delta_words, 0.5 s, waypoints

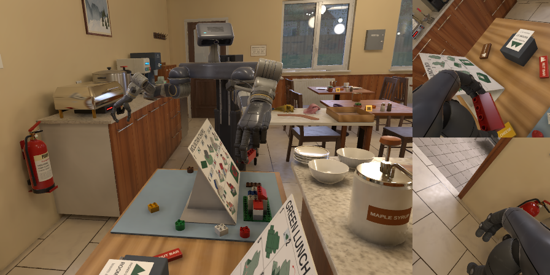R -470 329 1485, 1 100 0, -99 1 -13, 42, tips 14 18 124, 23 75 125, 6 75 125, -10 40 66, -21 39 60. L 105 257 698, 0 100 0, 47 0 88, 57, tips 15 -10 125, 23 -83 125, 6 -83 125, -10 -43 56, -22 -42 51. Base. Camera 548, -1 29 96, 100 3 0

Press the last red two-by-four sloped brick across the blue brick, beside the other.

R right 3 up 2 near 2 tipaway 0 open 1t500500500i500500500r500500500l500500500 L right 3 down 2 near 2 tipaway 0 close 15t503465493i499517498m499518496r500500500l501500500 B439588499
